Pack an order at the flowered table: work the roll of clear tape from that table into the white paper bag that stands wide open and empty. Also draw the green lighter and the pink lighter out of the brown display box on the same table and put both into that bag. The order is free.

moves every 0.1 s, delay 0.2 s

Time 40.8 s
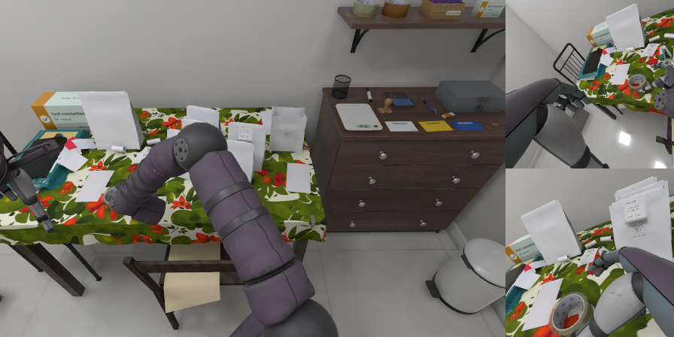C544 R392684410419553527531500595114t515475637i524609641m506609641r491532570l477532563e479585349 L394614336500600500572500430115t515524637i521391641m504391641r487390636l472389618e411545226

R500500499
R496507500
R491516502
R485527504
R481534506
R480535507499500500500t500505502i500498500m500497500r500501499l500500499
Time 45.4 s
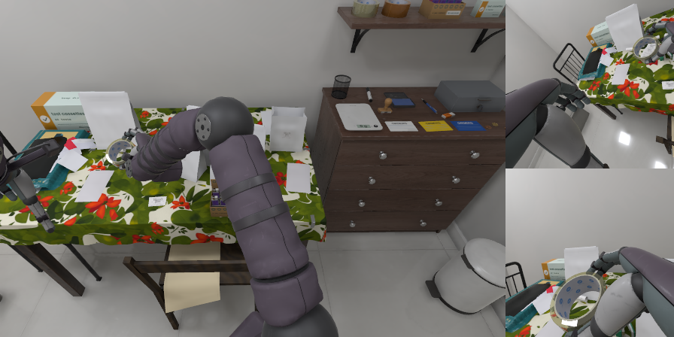C544 R400650426422558524494456589090t515491640i524597641m506596640r491536558l477535552e496568346 L394614336500600500572500430115t515524637i521391641m504391641r487390636l472389618e411545226

R562475527516494488500
R563479528515494487500
R563482528515495486500
R563484528515495486500
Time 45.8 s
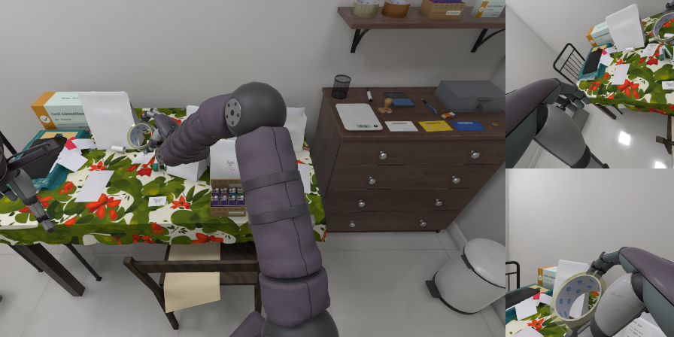C544 R419641435428563529481442579090t515491640i524597641m506596640r491536558l477535552e509562345 L393614336500600500572500430115t515524637i521391641m504391641r487390636l472389618e411545226

R563486528514496485500
R564487528514496484500
R564489529514496483500
R564491528513496483500
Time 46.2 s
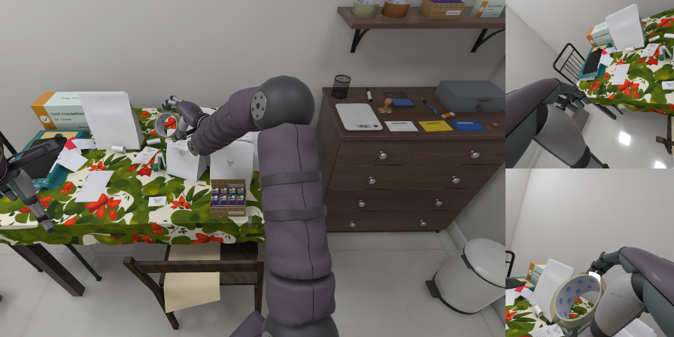C544 R439637445437569536467435568090t515491640i524597641m506596640r491536558l477535552e518560344 L393614336500600500572500430115t515524637i521391641m504391641r487390636l472389618e410545226

R564492529513496482500
R564494528512497481500t500516502r500501499
R563495528512497480500
R563497528512497479500
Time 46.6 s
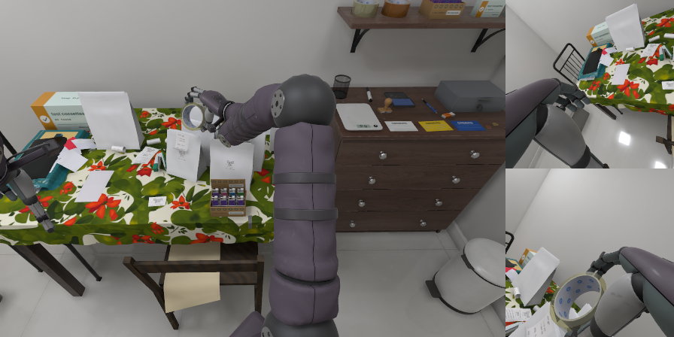C544 R460634455449574544452433557090t516491640i524597641m506596640r491536558l477535552e525560344 L393614336500600500572500430115t515524637i521391641m504391641r487390636l472389618e410545226

R562498528512497479500
R561500528511497478500
R559502527510496478500
R558503526509497478500
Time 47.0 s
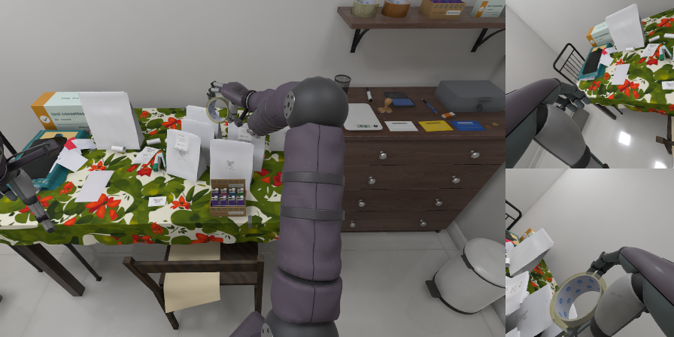C544 R480634465465578552435440546090t515491640i524597641m506596640r491537557l477535552e529562346 L393614336500600500572500430115t515524637i521391641m504391641r487390636l472389618e410545226

R557503525509497477500
R556504525509497477500
R554505525508497477500
R553506524508497477500
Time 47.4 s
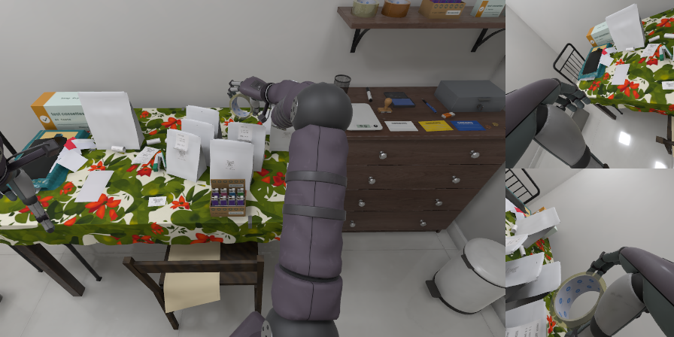C544 R499636474482579559420454538090t515491640i524597641m506596640r491537557l477535552e532567349 L393614336500600500572500430115t515524637i521391641m504391641r487390636l472389618e410545226

R551507523507497476500
R550507523507497476500
R549508522506497476500
R547509521506497477500t499515501
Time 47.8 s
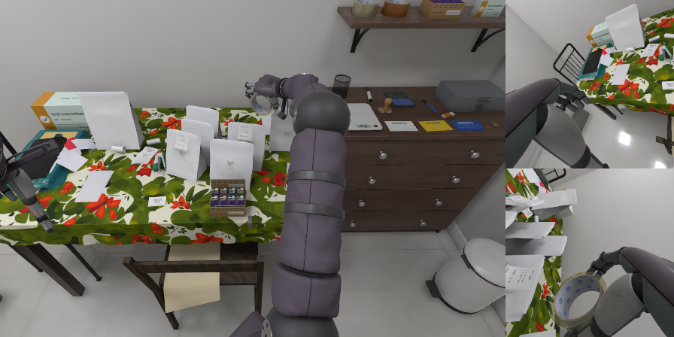C544 R517638482500576565409473532090t515491640i524597641m506596640r491537557l477535552e533573353 L393614336500600500572500430115t515524637i521391641m504391641r487390636l472389618e410545226

R542509519505498478500
R537508516505498481500
R529506512504499484500
R522504508503499488500
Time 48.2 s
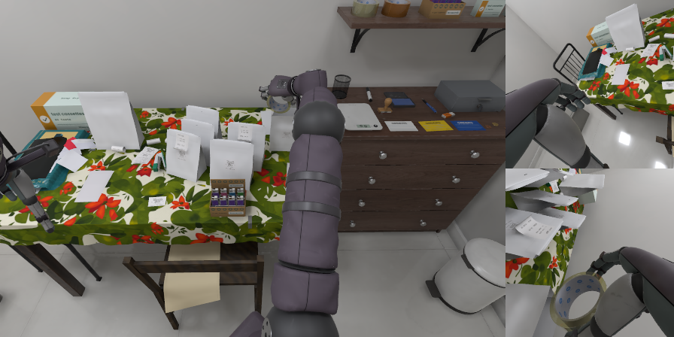C544 R534642490518569570404497528090t515491640i524597641m506596640r491537557l477535552e534581357 L393614336500600500572500430115t515524637i521391641m504391641r487390636l472389618e410545226

R514502504
hold
hold
hold
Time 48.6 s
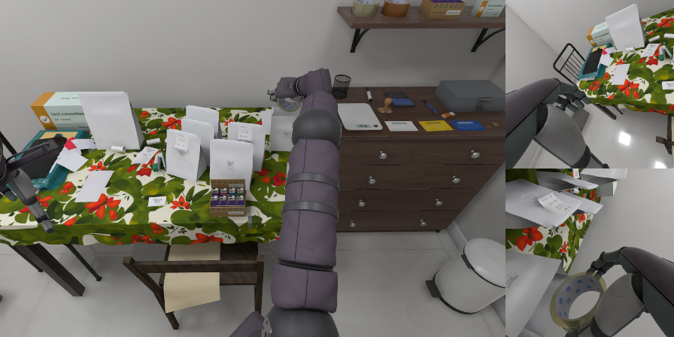C544 R532639492524565572404506527090t515491640i524597641m506596640r491537557l477535552e526581359 L384610336500600500572500430115t515524637i521391641m504391641r487390636l472389618e401541225

hold
hold
hold
R500497498
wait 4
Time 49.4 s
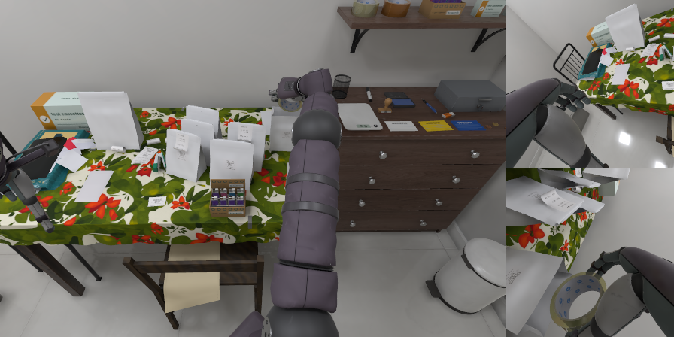C544 R540643493525565572404506527090t515491640i524597641m506596640r491537557l477535552e534585359 L393614336500600500572500430115t515524637i521391641m504391641r487390636l472389618e410545226

R500505500501499499500
R501514502501498499500
R501525506501497499500
R502531507501496500500
R501529504499496501500
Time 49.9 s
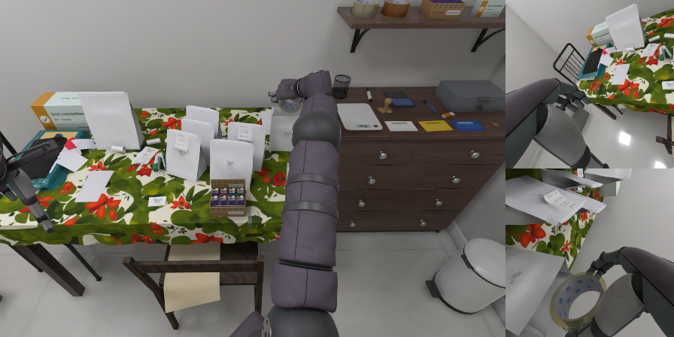C544 R541646494524565572404507526090t515491640i524597641m506596640r491537557l477535552e535588360 L393614336500600500572500430115t515524637i521391641m504391641r487390636l472389618e410545226

R502523498498496502500
R501515491495496503500
R500511486493497504500
R500508483492497505500
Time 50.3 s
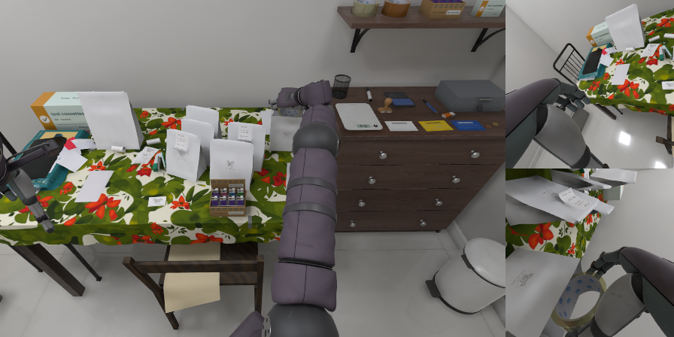C544 R532651494520566572403506522090t515491640i524597641m506596640r491537557l477535552e528592362 L385610336500600500572500430115t515524637i521391641m504391641r487390636l472389618e401541225

R501508482492497506500
R502510481493496507500
R502513481495496508500t501516502
R502515481497496508500
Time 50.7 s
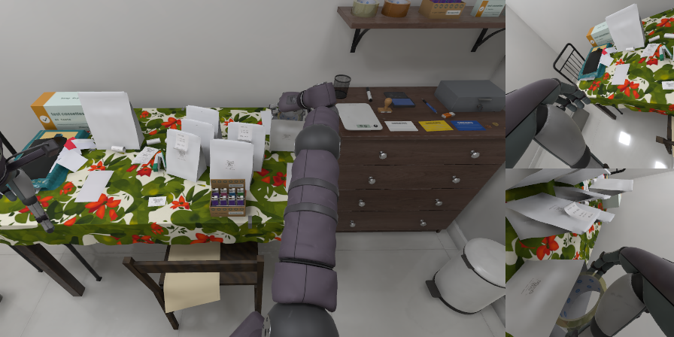C544 R532655489513573567402502518090t515491640i524597641m506596640r491537557l477535552e529592362 L384610336500600500572500430115t515524637i521391641m504391641r487390636l472389618e401541225

R502516483499496507500
R502515486502496506500
R502515489504496505500
R503515493506497504500
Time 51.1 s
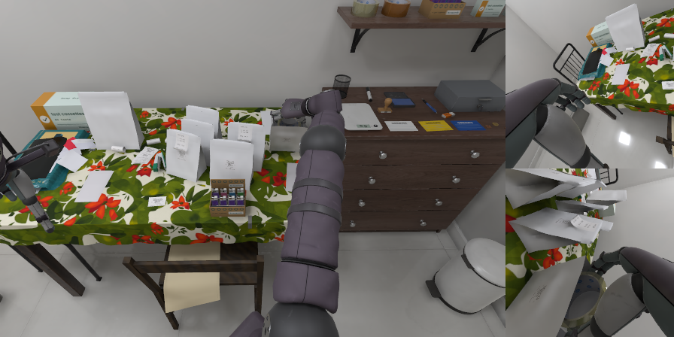C544 R532661484504575565401494513090t516491640i524597641m506596640r491537557l477535552e532592361 L384610336500600500572500430115t515524637i521391641m504391641r487390636l472389618e401541226

R504516497506497503500
R503518502505498502500
R504519506504498502500
R503518509502499502500
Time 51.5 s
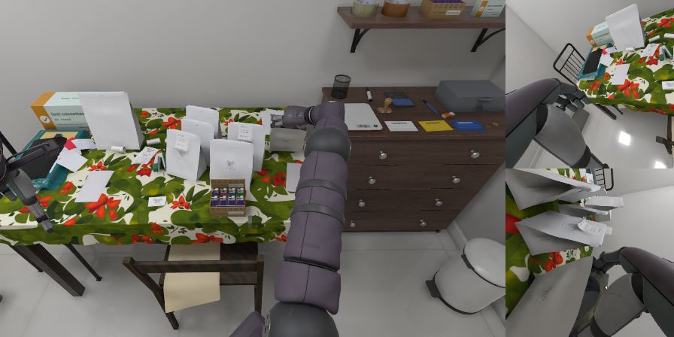C544 R541670484499572570401490509090t516492640i524597641m506596640r491537557l477535552e543599362 L393614336500600500572500430115t515524637i521391641m504391641r487390636l472389618e410545226

R502517508500499501500t500515501i499491500m500492499
R502512505t500509502i499494501m500495500r500499503l500499502
Rt500499501i500501500m500501500r500496508l500497506
Rt500494500i500504500m500505500r500498509l501497508
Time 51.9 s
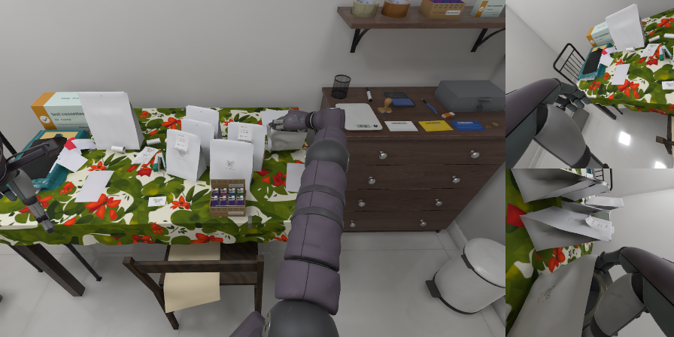C544 R542675487497571571401488508090t515491640i524597641m506596640r491536558l477535553e544609364 L393614336500600500572500430115t515524637i521391641m504391641r487390636l472389618e410545226

Rt500492499i500505500m500506500r500499507l501497507
Rt499491498r500499506l500499505
Rt499495499i500501500
Rt500498499
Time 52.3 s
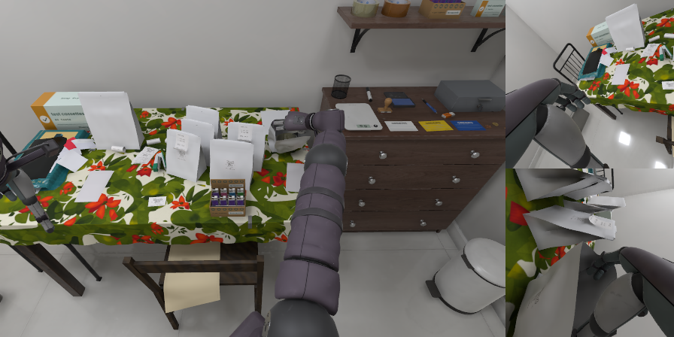C544 R542676487497571570401488508103t515484640i524602641m506602640r491533568l478531562e544610364 L393614336500600500572500430115t515524637i521391641m504391641r487390636l472389618e410545226

R500498498
hold
hold
hold
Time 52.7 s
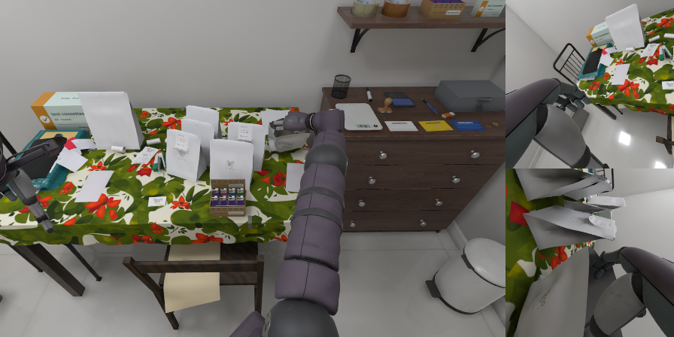C544 R542676487497571570401488508105t515482639i524601641m506602640r491532570l478531563e544610364 L393614336500600500572500430115t515524637i521391641m504391641r487390636l472389618e410545226

Rt500513500i500489499m500488500
R500498498
Rt500512500i500489500m500488500
Rt500504501i500497501m500497500r500500499
Rt500510501i500494500m500494499r500500497l500501497
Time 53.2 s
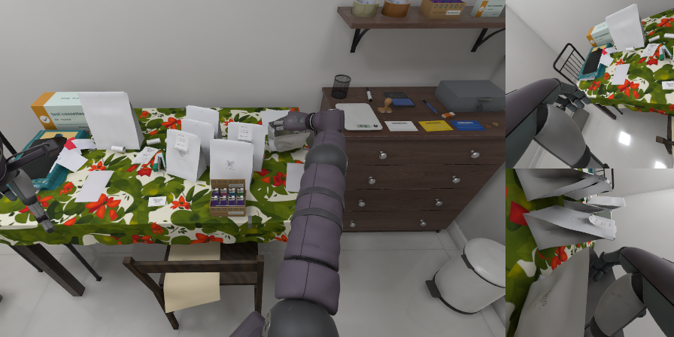C544 R542676487497571570401488508082t515494639i524591640m506591640r491532570l478531563e544610364 L393614336500600500572500430115t515524637i521391641m504391641r487390636l472389618e410545226

Rt500503500i500499500m500499500r500500499l500501500
Rt500507500i500496500m500496500r500500499l500501499
Rt500496499i500501500m500501500r500500502l500500502
hold
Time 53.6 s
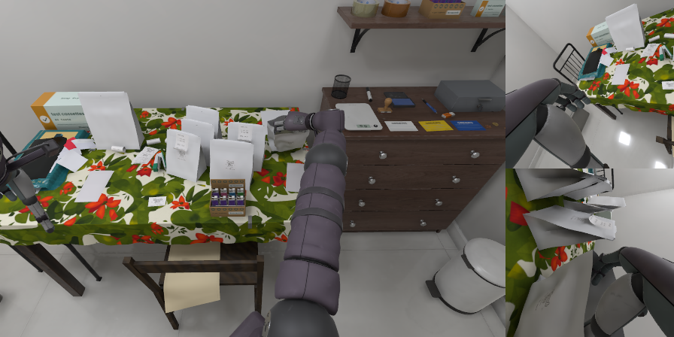C544 R542676487497571570401488508071t515501640i524587641m506587640r491532569l478532562e544610364 L393614336500600500572500430115t515524637i521391641m504391641r487390636l472389618e410545226

Ri500501500l500499501
Rt500498500
hold
R500498498m500500501
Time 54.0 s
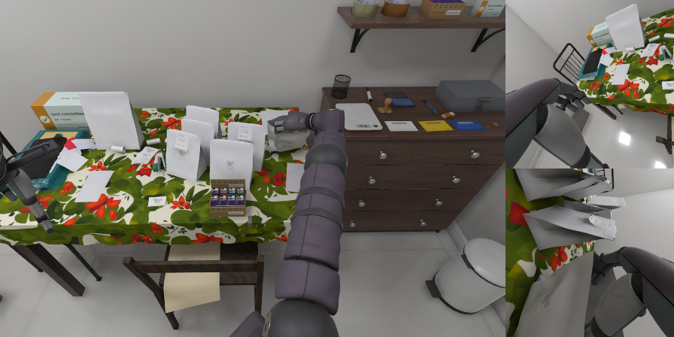C544 R542676487497571570401488508075t515498640i524587641m506587641r491532570l478531563e544610364 L393614336500600500572500430115t515524637i521391641m504391641r487390636l472389618e410545226

hold
R500497498
R499493499499501500500
R498488501499502500500
R497484503499503498500
R498481505500504497500
R498479508502505495500
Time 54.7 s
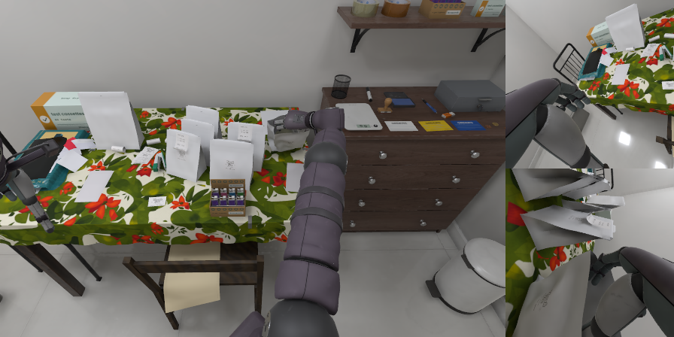C544 R542673487498572570401488510074t515498640i524587641m506587641r491532570l478531563e544608364 L393614336500600500572500430115t515524637i521391641m504391641r487390636l472389618e410545226

R499478510503506493500
R499476514505506492500
R498476515505506492500
R499474510502505493500
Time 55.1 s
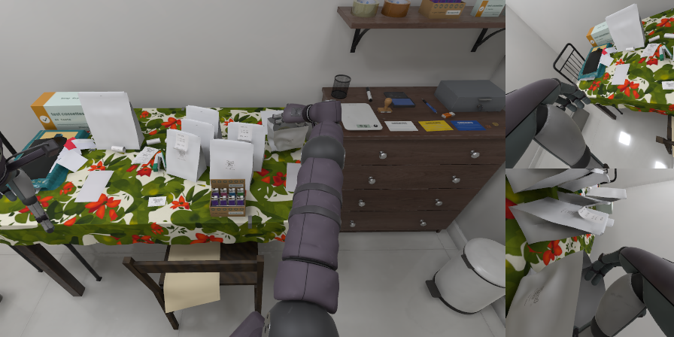C544 R542667491507570571401495515075t515498640i524587641m506587641r491532570l478531563e541603364 L393614336500600500572500430115t515524637i521391641m504391641r487390636l472389618e410545226

R499470503499505494500
R500466495495504496500
R499466490493503497500
R499468488492502498500
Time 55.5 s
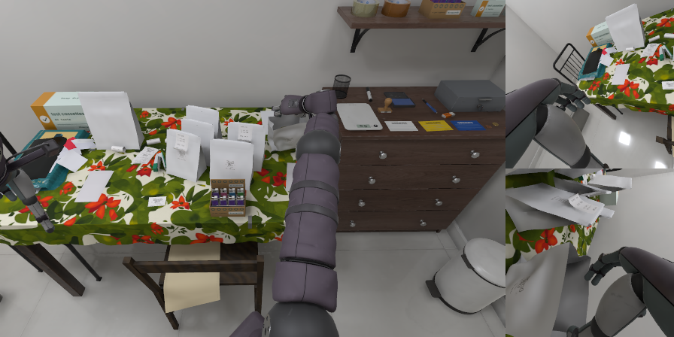C544 R534654493516569570402502521075t515498640i524587641m506587641r491532570l478531563e529595363 L384610336500600500572500430115t515524637i521391641m504391641r487390636l472389618e401541225

R499474489493501499500
R500482492495501499500
R500490495
hold
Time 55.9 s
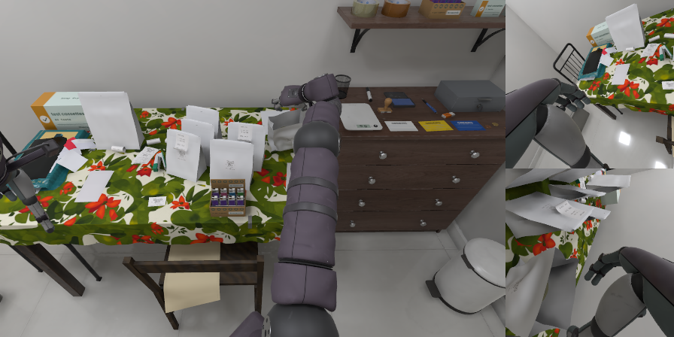C544 R542651490518574565403505522075t515498640i524587641m506587641r491532570l478531563e536593362 L393614336500600500572500430115t515524637i521391641m504391641r487390636l472389618e410545226

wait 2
R500498498
Rt500497500i499503500m500493498
Rt500491501i497511501m499473488
Rt500486500i494517501m499458467
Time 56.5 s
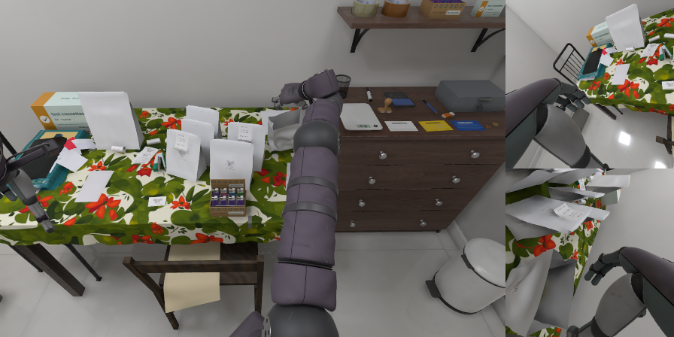C544 R542650490519574564403505522075t515497640i524587641m506587641r491532570l478531563e536593362 L393614336500600500572500430115t515524637i521391641m504391641r487390636l472389618e410545226

Rt500482498i493516500m500459453
Ri495512499m501477456
Rt500493498i497506499m501492479
Rm501499489
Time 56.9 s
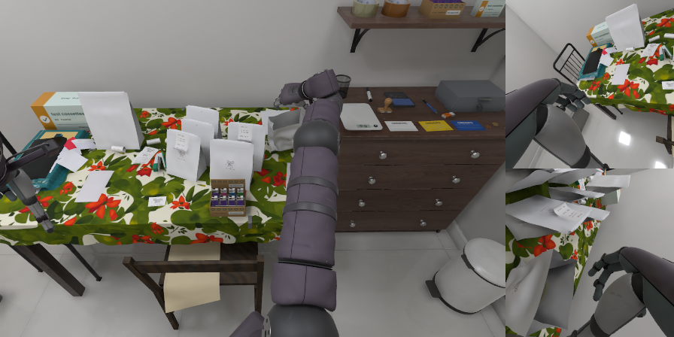C544 R542650490519574564403505522078t515479639i517605642m505539599r491532570l478531563e536593362 L393614336500600500572500430115t515524637i521391641m504391641r487390636l472389618e410545226

Rm500500495
R499498497500499500500t500506502i500494500
R497495492499497501500t500512502i500488500
R494490485498494501500t500514502i500489500e504488495
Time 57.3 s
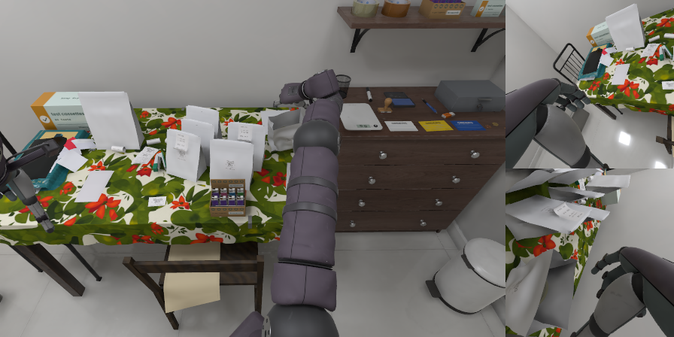C544 R542650490519574564403505522082t515476637i515609641m506536581r491532570l478531563e536593362 L393614336500600500572500430115t515524637i521391641m504391641r487390636l472389618e410545226

R488484476496490501500t500512501i500489500
R482480469495486500500i500489500
R474477463495482499500i500489500
R468476458495479499500t500504498i500489500
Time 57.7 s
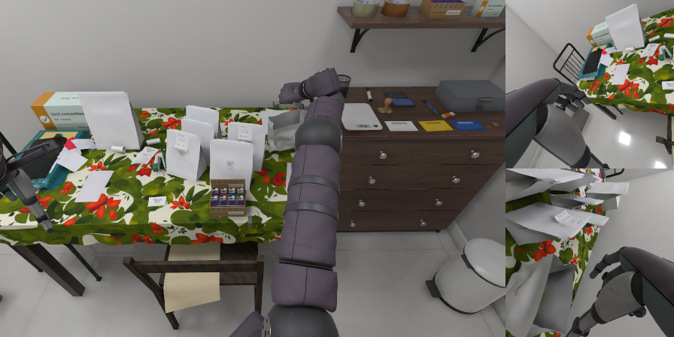C544 R531643485514576564401505515058t515492643i515594641m506535580r491532570l478531563e528583359 L385610336500600500572500430115t515524637i521391641m504391641r487390636l472389618e401541225

R464477455495477498500t500508499i500488500
R461478454495477498500t500510500i500488500
R460481453495476498500t500511500i500488500
R460484453495476498500t500510500i500487500
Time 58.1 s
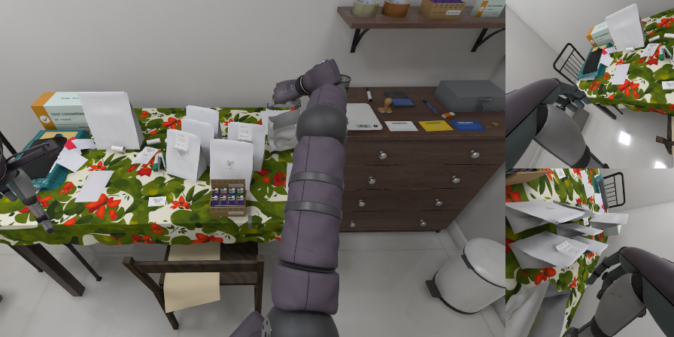C544 R529640473501579562401507493043t515499640i515579641m506535580r491532570l478531563e535576354 L393614336500600500572500430115t515524637i521391641m504391641r487390636l472389618e410545226

R461487451494476498500t500508500i500487500
R463489451494476498500t500506500i500494500
R465491449494476498500t500506500i500494500
R466493449494476498500t500507500
